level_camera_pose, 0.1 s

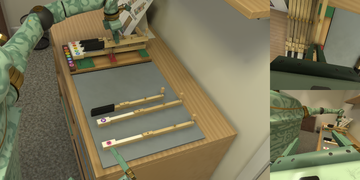R -41 573 318, -52 7 85, 78 -38 50, 110. L -21 684 1057, 19 98 8, 37 0 -93, 11. Base. Camera 814, 7 69 72, 99 -10 0
R490643330448507585578462550110 L495671514519598508537500407011 B500500500

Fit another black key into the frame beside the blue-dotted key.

L495672514519598508537500407000
